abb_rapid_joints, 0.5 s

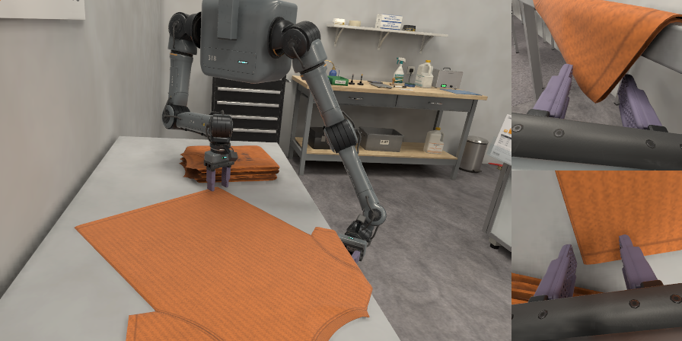R joints 9 2 -75 102 38 -106 141, 234 90 824, 0 0 -100, 97 -23 0, 52. L joints -14 27 32 26 -61 64 152, 260 559 729, 100 5 0, 5 -100 -5, 56. Torso joints 474. Base. Camera 1227 828 1344, -81 -48 -35, -54 84 8
T_ROB_R: MoveAbsJ [9.4,2.3,-74.7,102.0,38.1,-105.6,141.0], vmax, fine, tool0;
T_ROB_R: g_MoveTo 52.1;
T_ROB_L: MoveAbsJ [-14.4,26.6,32.3,26.1,-61.1,63.5,151.8], vmax, fine, tool0;
T_ROB_L: g_MoveTo 55.7;
Set_torso [474.0];
Set_base [0.0,0.0,0.0];

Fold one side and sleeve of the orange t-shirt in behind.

T_ROB_R: MoveAbsJ [8.8,2.2,-74.3,101.2,38.1,-104.6,140.5], vmax, fine, tool0;
T_ROB_R: g_MoveTo 49.1;
T_ROB_L: MoveAbsJ [-12.7,27.4,30.8,25.2,-60.0,63.3,153.7], vmax, fine, tool0;
Set_base [0.1,0.1,0.0];
